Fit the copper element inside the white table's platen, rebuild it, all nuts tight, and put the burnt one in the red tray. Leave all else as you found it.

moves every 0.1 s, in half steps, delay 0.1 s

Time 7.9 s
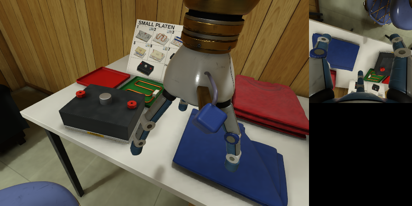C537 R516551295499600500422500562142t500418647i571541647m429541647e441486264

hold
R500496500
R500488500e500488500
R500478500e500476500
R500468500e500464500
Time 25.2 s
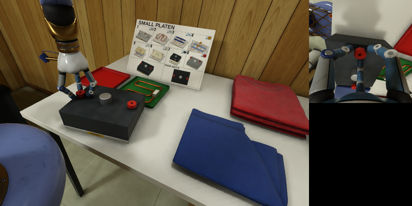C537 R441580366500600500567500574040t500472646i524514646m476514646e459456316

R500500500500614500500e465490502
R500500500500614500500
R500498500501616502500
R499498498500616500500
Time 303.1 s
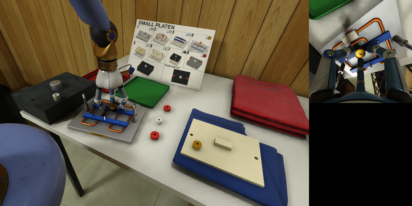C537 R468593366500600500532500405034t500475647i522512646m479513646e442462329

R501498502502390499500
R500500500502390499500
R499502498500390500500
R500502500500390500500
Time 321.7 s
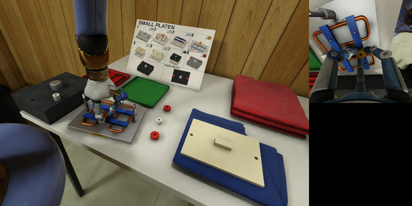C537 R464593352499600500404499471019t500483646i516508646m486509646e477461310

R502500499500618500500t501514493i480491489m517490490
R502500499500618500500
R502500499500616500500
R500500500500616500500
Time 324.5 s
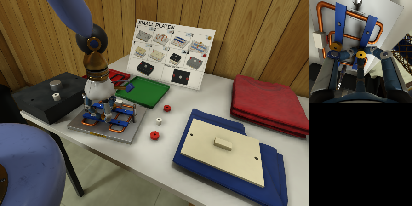C537 R464593352500600501454500411019t500483646i516509646m486509646e431460328

Rt500503499i495497498m505498498
Rt500499500i501500500m499500500
Rt500499500i501501500m499500500
Rt500498500i501501500m499501500
Rt500498500i501501500m498501500
Rt500495500i504502500m495503500
Ri504502500m495503500
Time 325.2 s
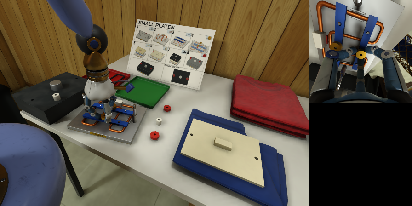C537 R464593352500600500454500411025t500480646i519511647m483510646e431460328

Rt500496500i503502500
Ri501501500
R500500500500492500500
R500498500500452500500m499500500
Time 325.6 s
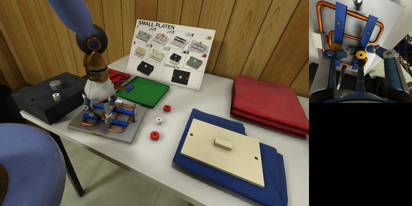C537 R464593352500600500455500411034t500475646i522513647m479513647e431460328

R502496499500408500500
R501496497500388500500
R501496497500384500500
R500496500499384498500
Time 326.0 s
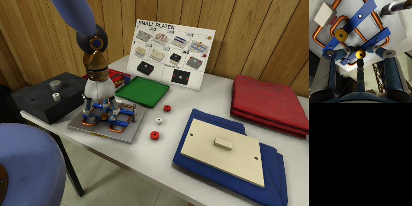C537 R464593351499600500531500405034t500475646i522513647m478513647e438457325

R500498500502384499500
R500500500500384500500
R502500499500384500500
R500500500500386500500
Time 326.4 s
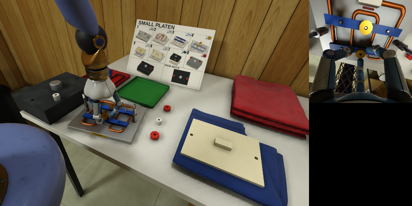C537 R464593351500600499588500453034t500475646i522513647m478513647e443456323

R500500500500386500500e539496484
R500498500500384500500
R500498500500384500500
R500500500500386500500
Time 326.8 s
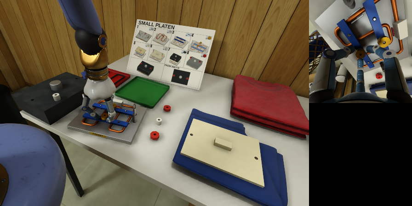C537 R464592351500600500593500537034t500475646i522513647m478513647e450455320

R500500500500386500500
R502500499500386500500
R499500498499384498500
R500500500499384498500
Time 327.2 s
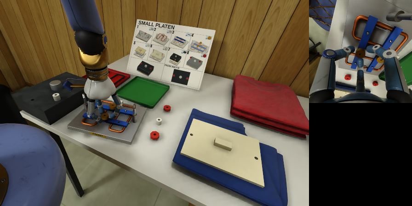C537 R464593351501600500522500598034t500475646i522513647m478513647e458456317

R500500500500384500500
R500500500498386501500
R499500498499386498500
R500500500500386500500
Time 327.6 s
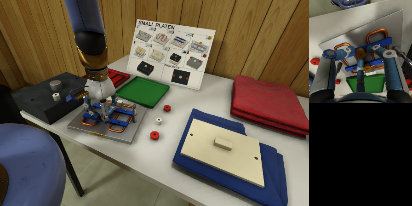C537 R464593351500600500449500586034t500475646i522513647m478513647e464456315

R500500500500384500500
R502500499500384500500
R499500498499384498500
R500500500499386498500
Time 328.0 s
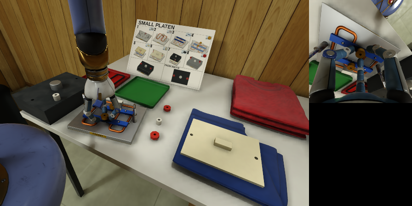C537 R464593351500600500400500505034t500475646i522513647m478513647e474459311

R500500500500386500500e545520483
R500500500500384500500
R500500500500384500500
R500500500499384498500
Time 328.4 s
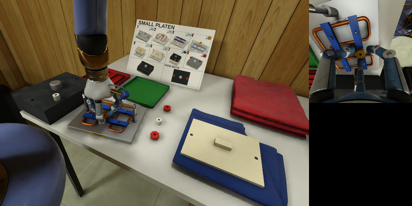C537 R464593351500600500424500435034t500475646i522513647m478513647e481462308

R500500500499384498500
R499500498500384500500
R500500500500392500500
R500500500500434500500e524518490
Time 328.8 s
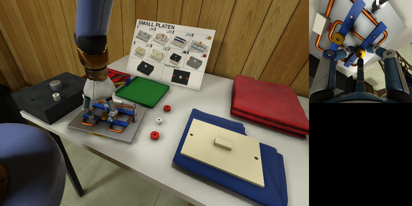C537 R464593351500600500500500400034t500475646i522513647m478513647e488467305

R500500500500476500500
hold
hold
Rt500502501i497499500m502499500
Rt500504501i496497500m504498500
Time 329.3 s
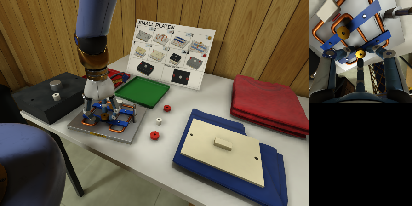C537 R464593351500600500520500402034t500475646i522513647m478513647e491469304

Ri496497500m504498500
Rt500506500i496497500m504498500
Rt500506500i495498500m504498500
Rt500506500i495498500m504498500
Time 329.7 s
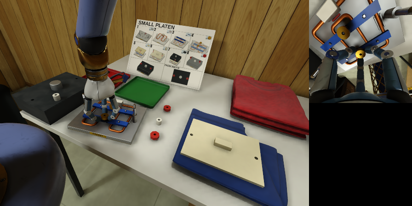C537 R464593351500600500519500402025t500480647i518510647m482511647e491469304

Rt500500499i499500500m504497500
Rt500505497i495497497m504498498
Rt500511495i488493493m510494494
Rt500514494i485491492m513493492
R500500500500508500500
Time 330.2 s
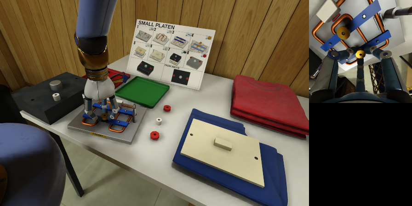C537 R464593351500600500519500402020t500482647i516509647m485509646e491469304

R499498498500548500500
R499498498500592500500
R499498498501612502500t500513494i484493492m513491493
R499498498501616502500t500515493i482493491m514490492
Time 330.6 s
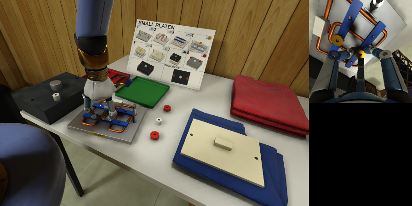C537 R464593351500600500474500403019t500482647i517507646m486510646e488467305

R499498498500616500500t500516492i480492489m516489490
R497498499500616500500t500517492i480492489m517488490
R497498499500616500500
R497498499501616502500
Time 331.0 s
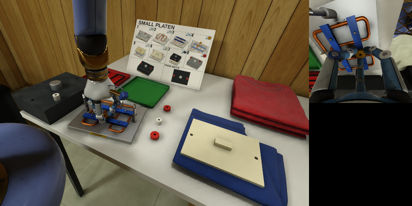C537 R464593351500600500406500467019t500483647i515508646m485509646e478461310

R498498501501616502500
R498498501501616502500
R498498501500616500500
R496498502500616500500
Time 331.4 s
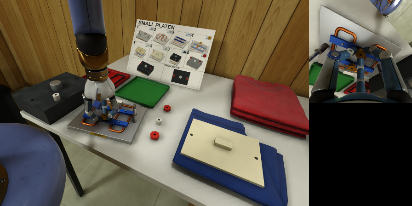C537 R464593351500600501409500541019t500483647i515508646m485509646e472458312

R496498502501616502500
R499498503501616502500
R499498503501616502500
R499498503500616500500
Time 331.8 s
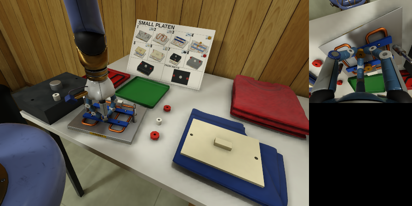C537 R464593351500600500473500596019t500483647i515508646m485509646e464456315

R499498503500616500500
R499498503501616502500i481492489m518488488
R501498502501616502500
R501498502500616500500
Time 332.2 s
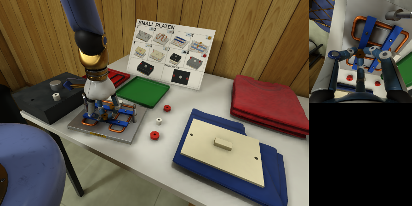C537 R464593351500600500556500583019t500483647i515508646m484509646e456456318

R501498502500616500500
R501498502500616500500
R500498500500614500500e474500507
R500498500502614499500
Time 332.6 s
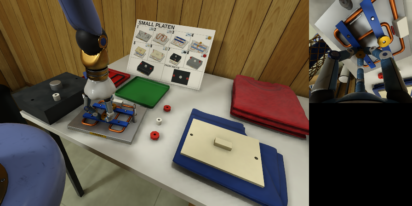C537 R464593351500600499599500510019t500483647i515508646m484509646e450456321

R502498499500616500500
R502498499500616500500
R499500498500616500500
R499500498500614500500
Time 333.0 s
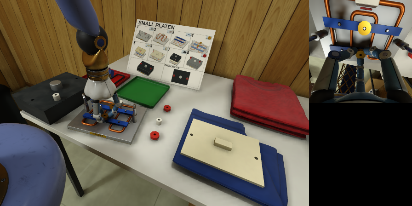C537 R464593351500600500572500431019t500483647i515509646m484509646e444456323

R499498498500614500500
R499498498500616500500
R499500498498616501500
R498500496498608501500
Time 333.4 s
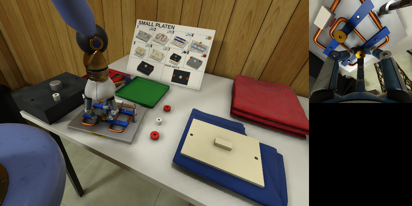C537 R464593351500600500494500400019t500483647i515508646m485509646e436458325

R499498498500566500500
R497500499500524500500i480493489
hold
hold
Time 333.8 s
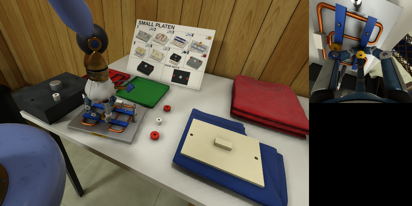C537 R465593351500600500454500411019t500483647i515508646m485509646e431460327

Rt500512495i485494493m514490492
Rt500504498i495498498m505496498
Rt500499500i501500500m499500500
Rt500499500i501501500m499501500
R499500498t500499500i501501500m498501500
Rt500498500i501501500m498501500
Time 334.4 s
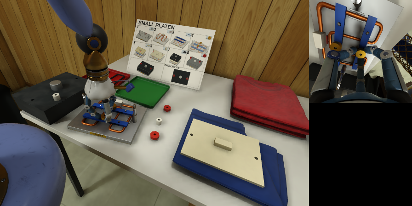C537 R464593351500600500454500411023t500481647i518509647m483510646e431460327

Rt500494499i504503499m495503500
Rt500493499m496502500
Rt500496499i503503500
Rt500499500
R500500500500492500500m499500500
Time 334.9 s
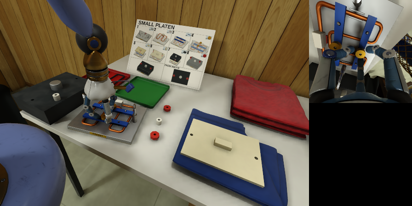C537 R464593351500600500455500411034t500474646i521512646m479512646e431460327

R500500500500454500500
R500498500500412500500
R500498500500392500500
R500498500502388499500
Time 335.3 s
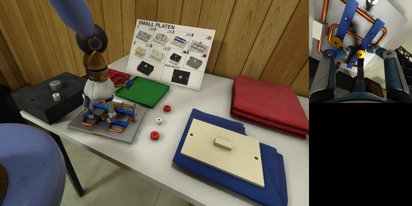C537 R464593351500600500486500401034t500475646i522513647m478512646e434459326

R500498500502388499500
R502500499500388500500e540492486
R500500500500388500500
R501498502500388500500
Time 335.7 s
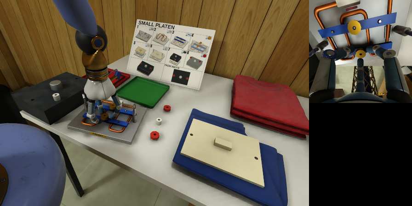C537 R464593351500600500565500424034t500475646i521513647m478512646e441457324

R500498500500390500500
R500500500500390500500
R500500500500388500500
R500500500500388500500
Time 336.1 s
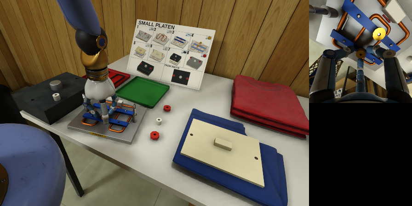C537 R464593351500600499600500497034t500475646i522513647m478512646e448456321

R500498500500390500500
R502498499500390500500
R502500499500390500500
R500500500500390500500
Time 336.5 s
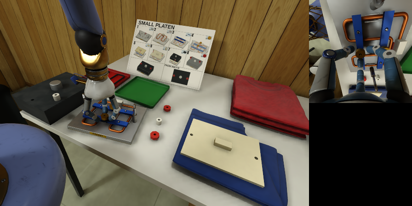C537 R464593351500600500569500572034t500475646i521513647m478512646e454456319

R500500500500388500500
R500500500500388500500e536504488
R500500500499390498500
R500500500499390498500
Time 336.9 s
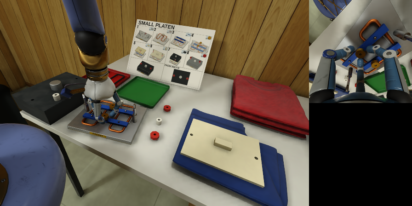C537 R464593351500600500482500598034t500475646i521513647m478512646e463456316

R499500498500388500500
R500500500500388500500
R500500500500390500500
R500500500500390500500e543514482
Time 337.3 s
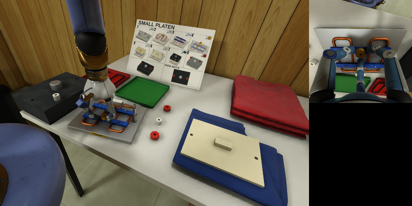C537 R464593351500600500421500561034t500475646i521513647m478512646e468458313

R499500498499390498500
R500500500499388498500
R500500500500388500500
R500500500500390500500
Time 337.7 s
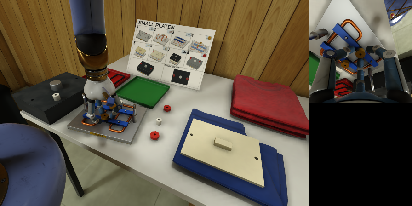C537 R464593351500600500404500472034t500475646i521513647m478512646e479461309

R499500498500390500500
R500500500499388498500
R500500500499388498500e541524483
R500500500500396500500
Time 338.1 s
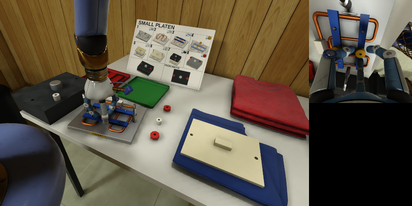C537 R464593351500600500447500415034t500475646i521513647m478512646e484464307

R502500499500436500500
R500500500500476500500
hold
hold
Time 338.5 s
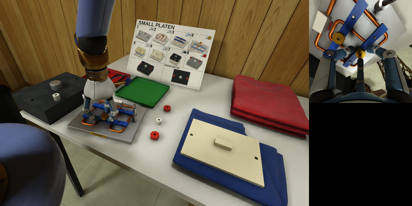C537 R464593351500600500495500400034t500475646i521513647m478512646e490468305

hold
Rt500505500i496497500m504498500
hold
Rt500505500i496497500m504498500
Rt500505500i496497500m504498500
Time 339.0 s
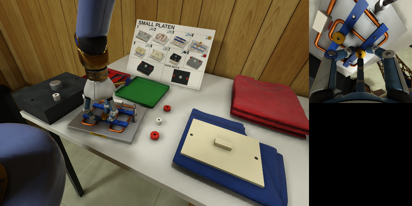C537 R464593351500600500495500400028t500478647i519511647m481511646e490468305

Rt500505500i496498500m504498500
Rt500505500i498499500m504498500
Rt500503499i495497498m504498498
Rt500508495i488493493m511493493
Rt500514492i481489489m518489489
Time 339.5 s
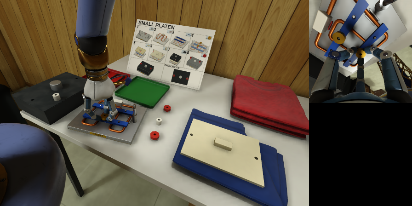C537 R464593351500600500495500400021t500482647i517510647m484510647e490468305

Rt500515492i481489488m518489489
R500498500500526500500i482489489
R500498500500572500500
R499498498501606502500
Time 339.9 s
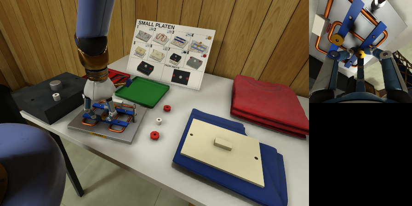C537 R464593351500600500480500402019t500483646i515509646m485509646e489468305

R499498498501616502500
R499498498500616500500
R499498498500616500500
R499498498500618500500
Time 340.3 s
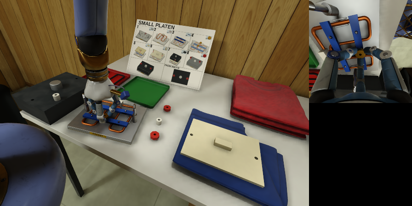C537 R464593351500600500413500451019t500483646i515509646m485509646e481463308

R499498498500618500500
R499498498500616500500
R497498499501616502500
R497498499501616502500
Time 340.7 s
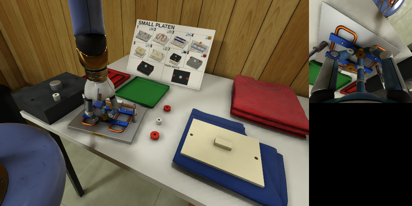C537 R464593351500600500406500535019t500483646i515509646m485509646e472459312

R497498499500616500500
R497498499500616500500
R497498499501618502500
R497498499501618502500i484489490m517489490
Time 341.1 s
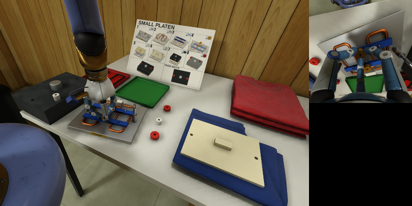C537 R464593351501600500467500594019t500483646i515509646m485509646e464457315

R497498499499616503500
R498498501501616502500
R498498501500616500500
R497498499500616500500
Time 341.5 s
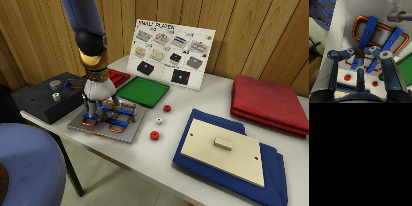C537 R464593351500600500561500580019t500483646i515509646m484509646e455456319

R498498501501616502500
R498498501501616502500
R498498501500616500500e473500509
R498498501500616500500
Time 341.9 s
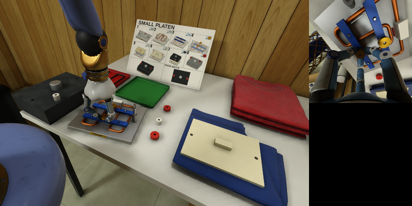C537 R464593351500600500599500516019t500483646i515509646m485509646e451456321

R498498501501616502500
R498498501501616502500
R498498501500616500500m516487490
R498498501500616500500
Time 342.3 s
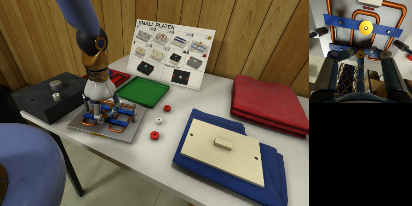C537 R464593351500600500576500435019t500483646i515509646m485509646e445456323

R500498500500616500500
R500498500498616501500
R500500500498616501500
R500500500500592500500
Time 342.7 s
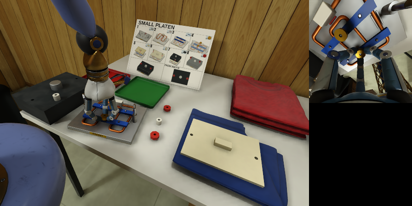C537 R464593351499600500488500401019t500483646i516508646m485509646e435459327

R500498500502544499500
R500498500500512500500
hold
hold
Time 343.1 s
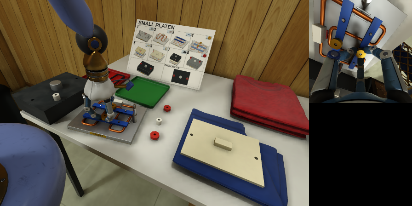C537 R464593351500600500468500405019t500483646i517507646m485509646e433459327

Rt500511495i485493493m511491493
Rt500504498i495498498m504497498
Rt500499500i501500500m500501500
Rt500499500i501500500m499501500
Rt500498500i501501500m499501500
Rt500498500i502501500m498501500
Rt500495500i504503500m496502500
Rt500495500i503503500m495503500
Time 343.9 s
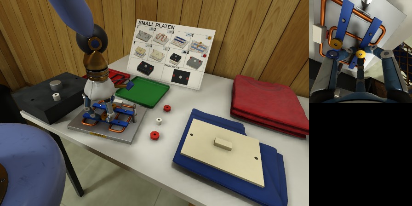C537 R464593351500600500468500405025t500480646i519509647m483510646e433459327

Ri502503500m496502500
hold
hold
Ri500501500
R500500500500492500500
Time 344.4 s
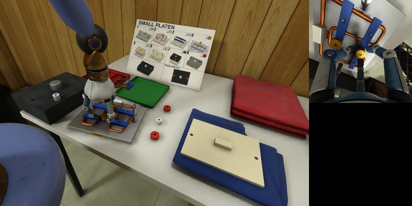C537 R464593351500600500468500405034t500475646i522512647m478513646e433459327

R500500500500454500500
R500500500500414500500
R500498500502396499500
R500498500502392499500
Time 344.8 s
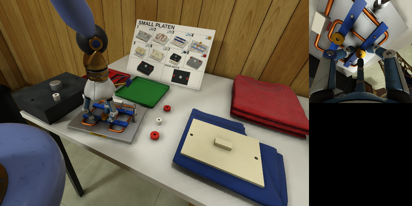C537 R464593351500600500501500400034t500475646i522513647m478513646e436458326

R500498500500392500500
R500498500500392500500
R500500500500392500500
R500500500500398500500
